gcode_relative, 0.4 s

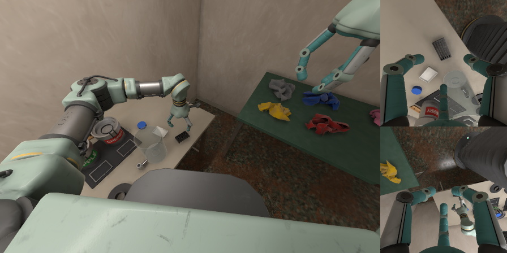R 379 -254 1355, 0 0 -100, -26 97 0, 38, tips 0 -27 147, 24 13 147, -23 14 147. L 510 95 980, -1 0 -100, -65 -76 0, 87, tips 0 53 147, 44 -26 147, -44 -26 147. Base. Camera 100 6 1525, 58 6 -81, 10 -100 0

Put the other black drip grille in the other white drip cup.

T1 G91 G1 X-0.1 Y-0.3 Z0.0 A0.0 B0.0 C0.0 S37.9
T2 G91 G1 X10.6 Y-5.3 Z-48.4 A0.3 B0.0 C-4.0 S89.0
